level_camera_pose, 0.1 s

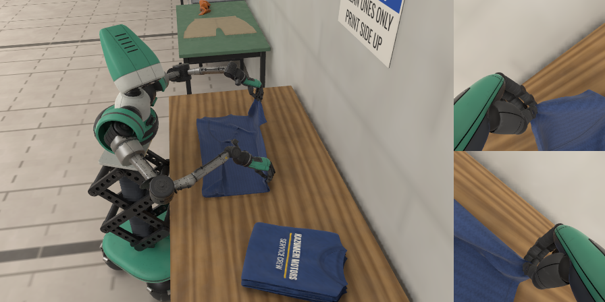R 134 1147 1345, 23 97 3, 96 -23 13, 0, tips 14 45 122, 16 59 126, 3 55 125, -13 50 122, -28 52 109. L 125 1037 1846, 16 99 3, -98 16 -12, 0, tips 20 -52 120, 22 -61 127, 5 -46 121, -12 -50 122, -28 -51 109. Base. Camera 2019, -2 60 80, 100 3 0
R533787586523597503596477513000t500500500i500500500m500500500r500500500l500500500 L531759711516599503402516488000t500500500i500500500m500500500r500500500l500500500 B500500500

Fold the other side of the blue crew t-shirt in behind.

R534787586t505528485i504477490m501491496 Lt499478486i497526489m500502499 B499500500
